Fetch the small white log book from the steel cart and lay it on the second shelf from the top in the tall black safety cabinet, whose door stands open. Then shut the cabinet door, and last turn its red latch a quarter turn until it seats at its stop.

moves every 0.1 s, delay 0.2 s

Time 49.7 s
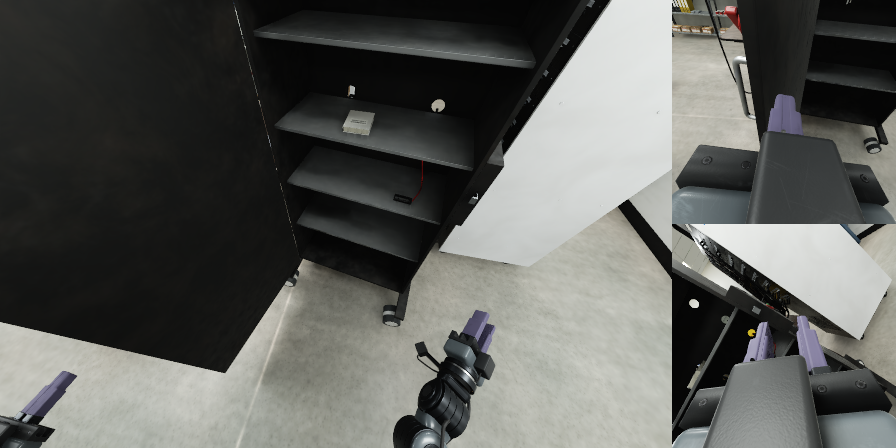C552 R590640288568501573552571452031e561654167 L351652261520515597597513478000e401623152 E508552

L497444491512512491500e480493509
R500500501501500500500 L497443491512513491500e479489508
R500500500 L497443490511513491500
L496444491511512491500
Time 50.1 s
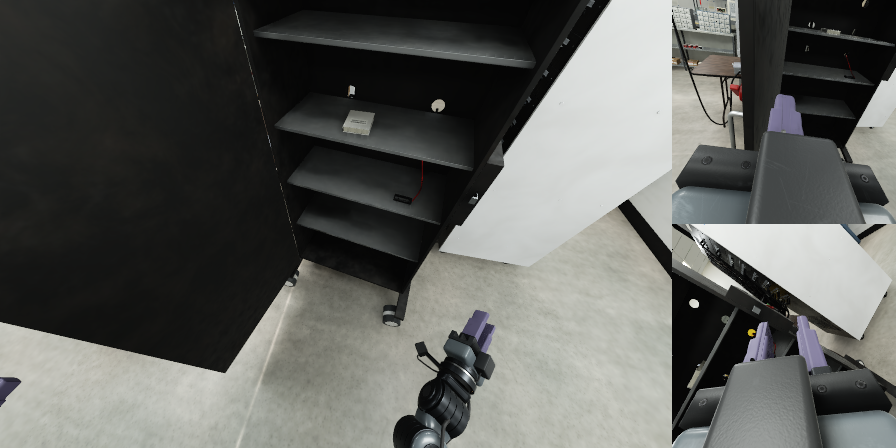C552 R590640288568500573552571452031e561654167 L350626257538495592592504462000e393620154 E508552

L493449494511511492500
L488455499510510493500
L482463506508508494500
L477472512506506496500
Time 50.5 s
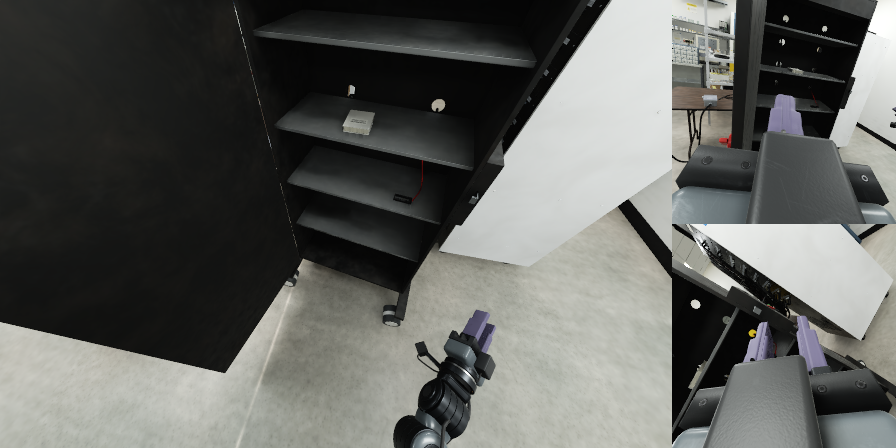C552 R590640288568500573552571452031e561654167 L347602253552475582585501447000e384614158 E508552

L471483520504504497500
L466491526
L467496532
L472500535
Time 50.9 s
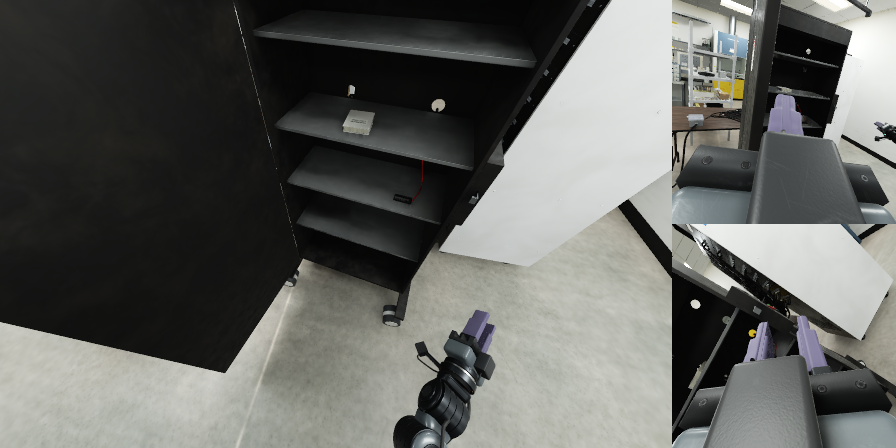C552 R590640288568500573552571452031e561654167 L336591259557465575580500440000e371606168 E508552

L485501538
L500501541
L513501542
L522501540
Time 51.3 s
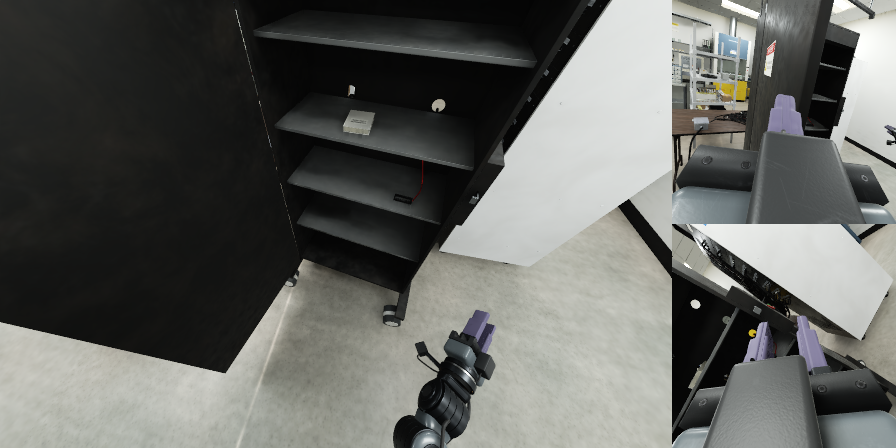C552 R590640288568500573552571452031e561654167 L326591275557465575580500439000e361599183 E508552

L526501531
L527501522
L522501513
L515501507
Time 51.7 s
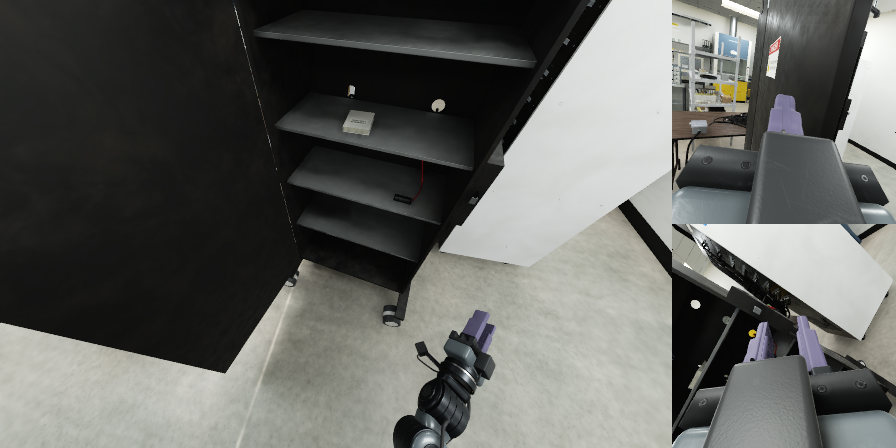C552 R590640288568500573552571452031e561654167 L336591291557465575580500440000e362610192 E508552

L508501503
hold
hold
hold
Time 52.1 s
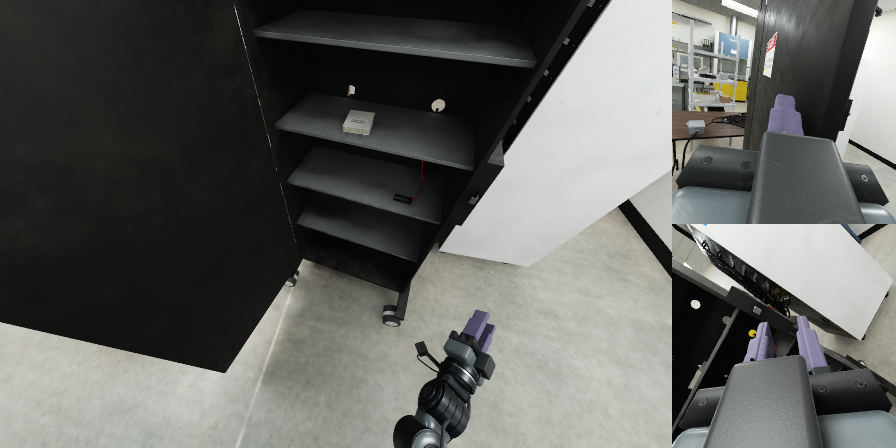C552 R590640288568500573552571452031e561654167 L342591294556465575580500440000e366617193 E508552

L506500497
L514500494
L521501491500502500500
L527501488501505499500
L534501486501508499500
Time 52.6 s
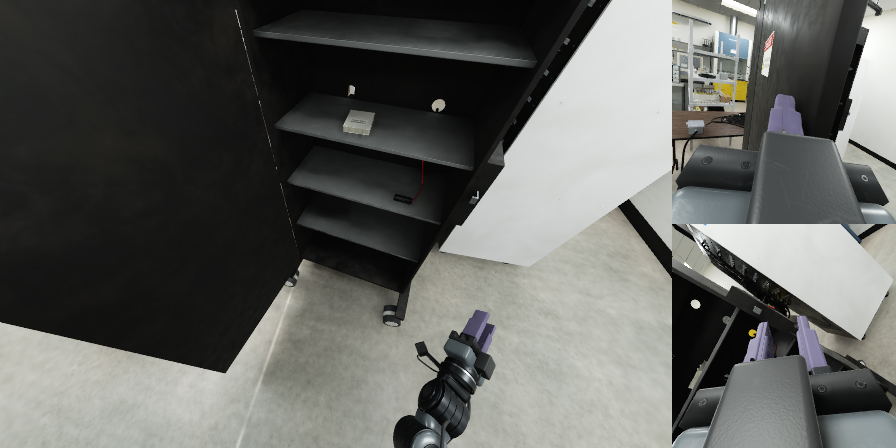C552 R590640288568500573552571452031e561654167 L344591292556465575580500440000e368620191 E508552

L540502485501509499500
L546502484501511499500
L550502484501513499500
L552502486501514499500
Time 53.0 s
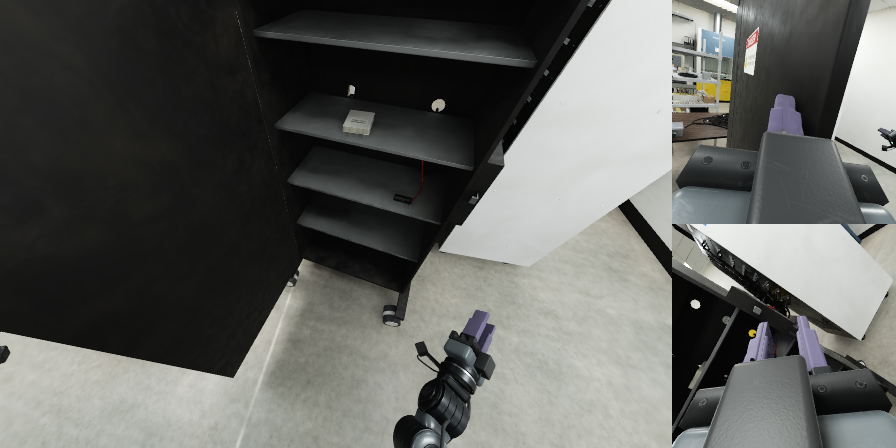C552 R590640288568500573552571452031e561654167 L359591287563464569574500433000e375627187 E508552

L551502487502514498500
L552502488502514498500e513511497
L552502490501514499500
L553502492501514499500
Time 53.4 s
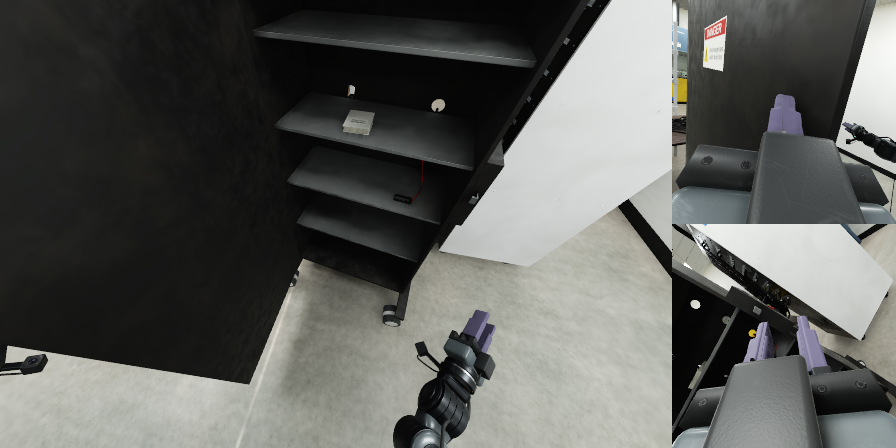C552 R590640288568500573552571452031e561654167 L381592280574461554559500419000e382634185 E508552

L552501494501514498500
L552501497501513498500
L553502500500511499500
L553502504500508500500
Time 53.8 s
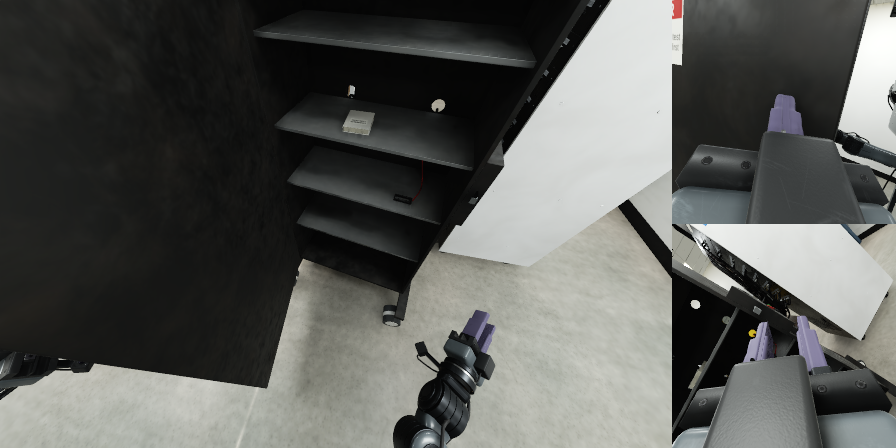C552 R590640288568500573552571452031e561654167 L405593277583458537540500408000e389639186 E508552

L552503509500505501500
L551503513500503501500
L550502516500501502500
L548502520499498502500
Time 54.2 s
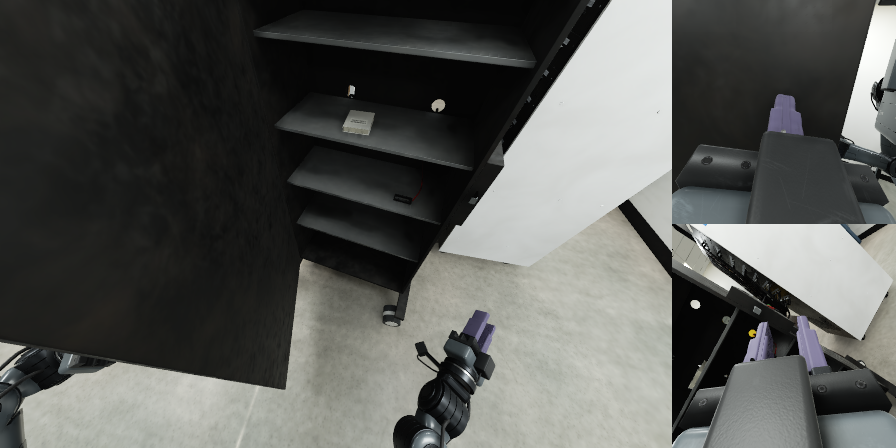C552 R590640288568500573552571452031e561654167 L429594278587458525528500404000e396646191 E508552

L547503523499496502500
L546503525499495503500
L544503527499495503500
L542503529499496503500e519509526
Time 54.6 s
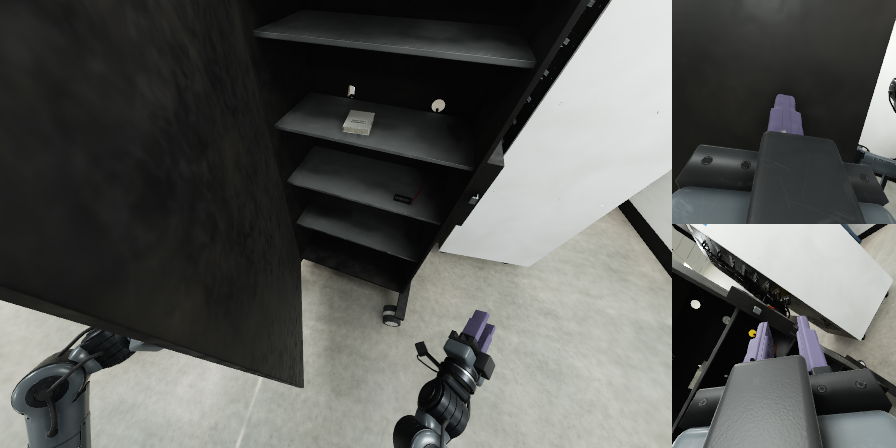C552 R590640288568500573552571452031e561654167 L451595287588460526529500404000e404651198 E508552

L541504530499495503500
L540503531498495503500
L539503532498495503500
L536503534499495503500
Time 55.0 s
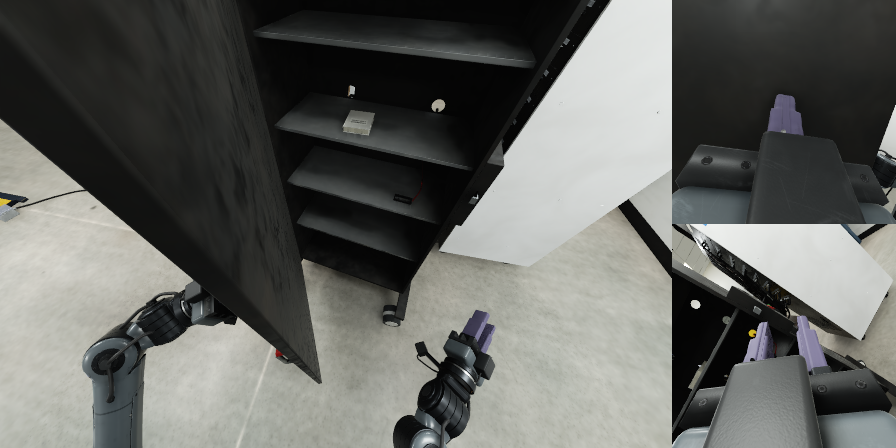C552 R590640288568500573552571452031e561654167 L470596299587463532535501406000e412655209 E508552

L535503535498494503500
L532501536498493504500
L531500538498492505500
L528499539497491505500e526498527
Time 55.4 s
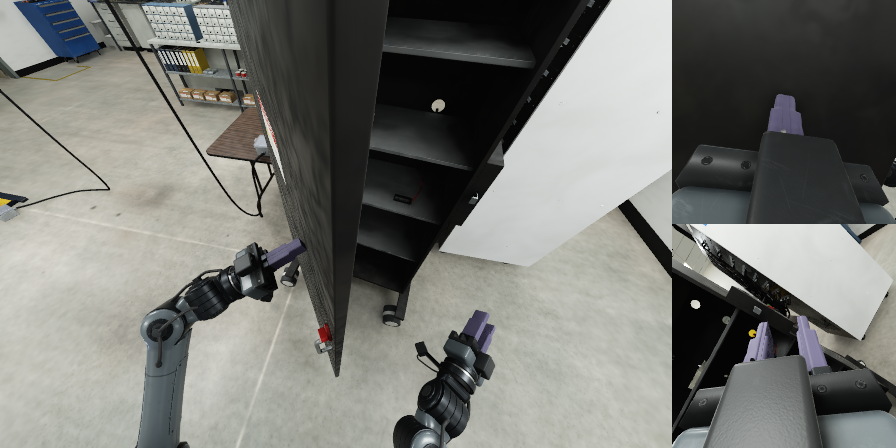C552 R590641288568500573552571452031e561654167 L487597313586468539541500409000e420656222 E508552

L526499540496489505500e527497525
L524498540496489505500e524495524
L520498539496489505500
L517497537496489505500
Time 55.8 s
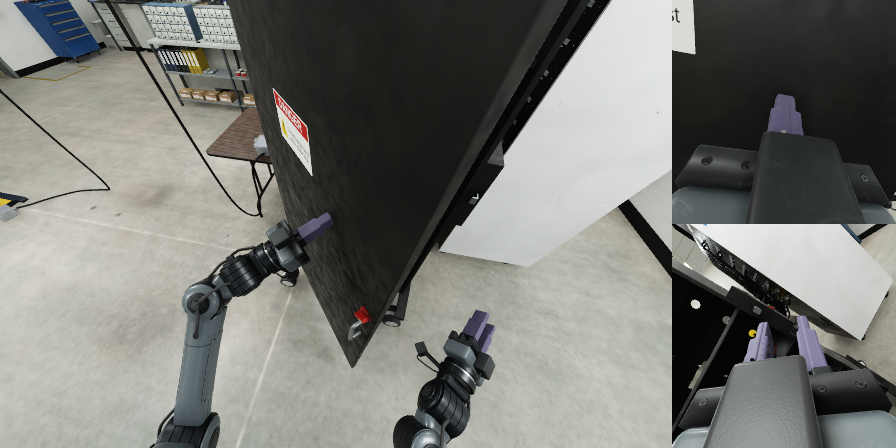C552 R590640288568500573552571452031e561654167 L501596330583475551552500415000e431655234 E508552

L516498535496489504500
L514498534496490504500
L512498533496491504500
L509498531497491504500
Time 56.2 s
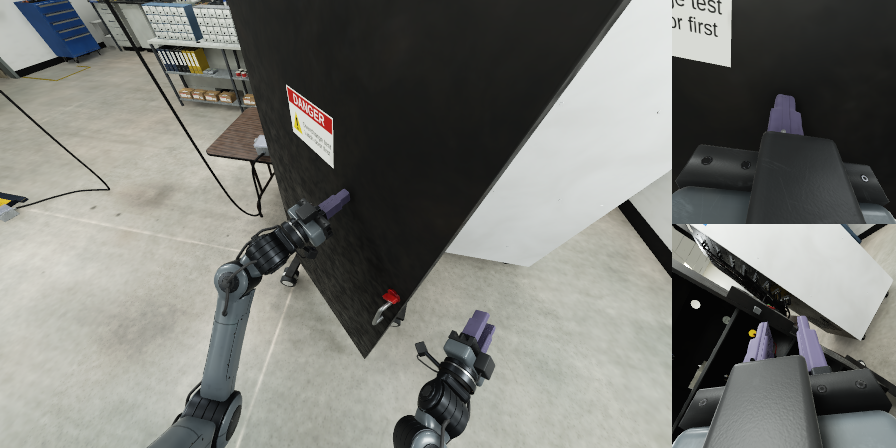C552 R590640288568500573552571452031e561654167 L510594348574484565566500425000e442650246 E508552

L508499529497491503500
L507499528496492503500
L506499526496493503500
L505499523498494502500
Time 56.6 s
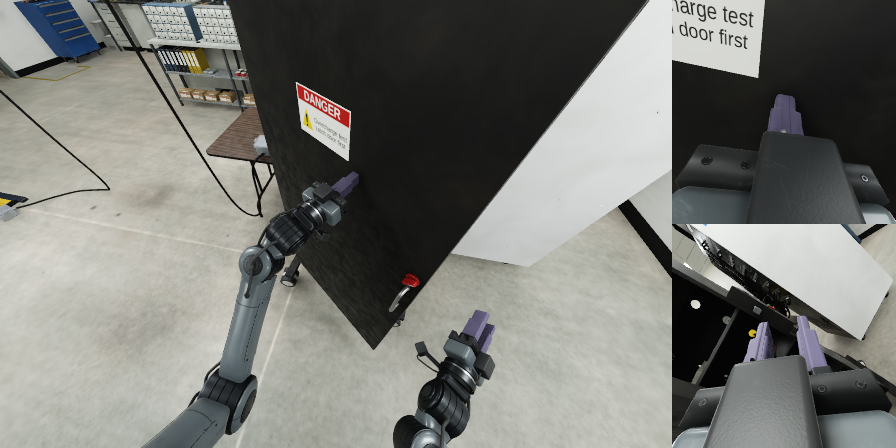C552 R590640288568500573552571452031e561654167 L514592359567490574574500433000e448647252 E508552

L506500519498495501500
L506500517498496501500
L505499515498496501500
L503499509
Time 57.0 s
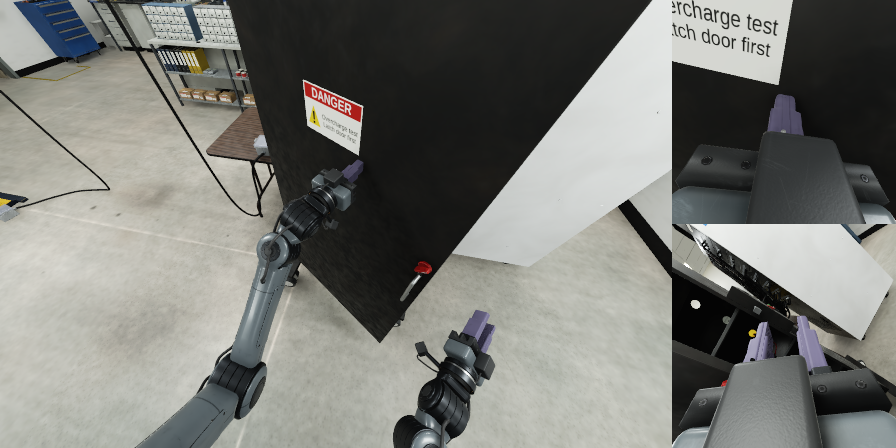C552 R590640288568500573552571452031e561654167 L517592369561495579580500439000e452643258 E508552

hold
R500500500
hold
hold
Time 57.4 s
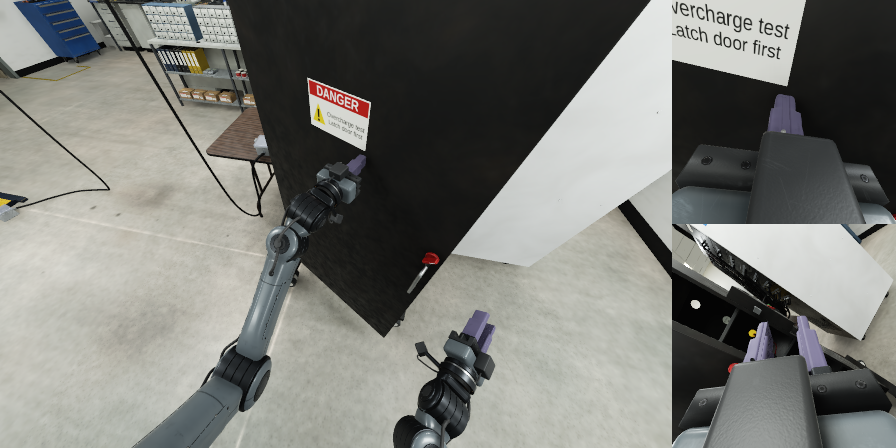C552 R590640288568500573552571452031e561654167 L519592373558497581582500442000e454641260 E508552

hold
hold
hold
hold
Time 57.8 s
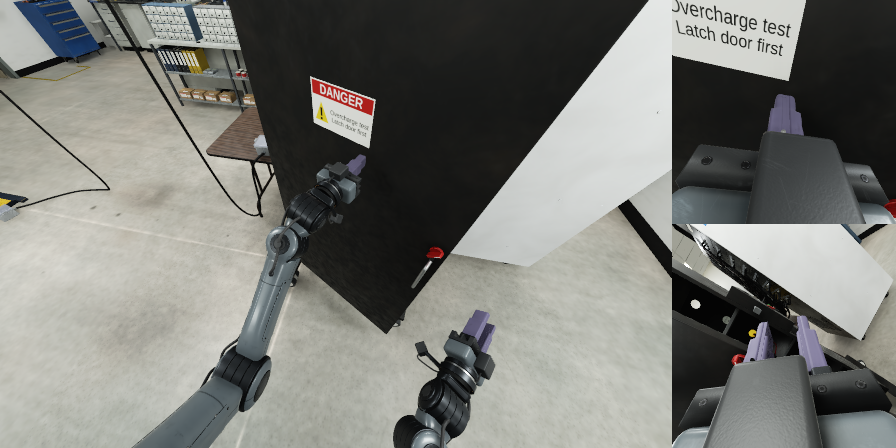C552 R590640288568500573552571452031e561654167 L519592373558497582582500442000e454641260 E508552

R494500508 L493506490500501500540
R488500516500499500500 L486512478500502501540e492515480
R482500523 L480517467500503501540e487521472
R479500528 L478519461500503500540
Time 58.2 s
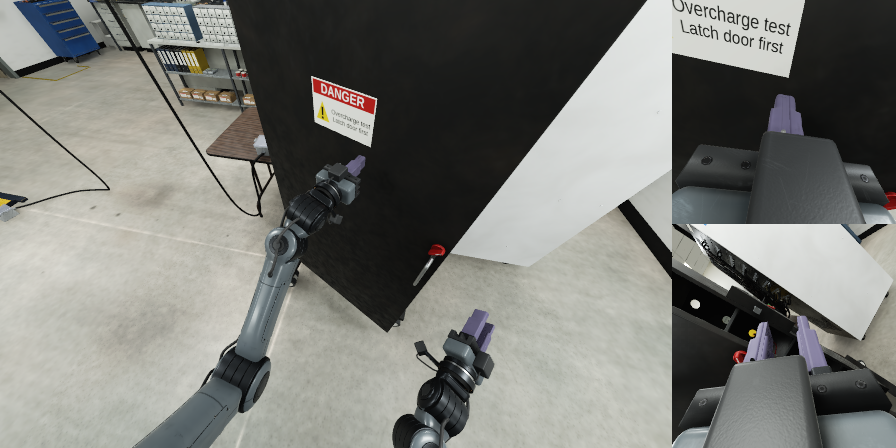C552 R589640290568500573552571452031e560655169 L518592372558497581581500442000e453642258 E508552

R477500530500499500500 L476521459499503500540
R477500530 L475520458499504500540
R478500529499499500500 L475521458500504501540
R478500530 L475521458500504501500
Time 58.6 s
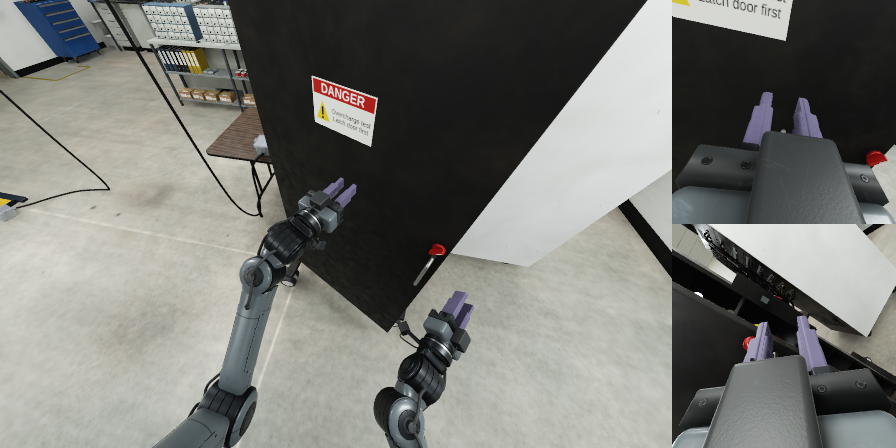C552 R580640301567500574552571453031e553657181 L508600355561498579579500439035e446651244 E508552

R478500530500498500500 L476521459499504500500
R479500529 L477520460499503500500
R483500523e491497523 L481516467500503500500
R487500516e499498519 L486512477
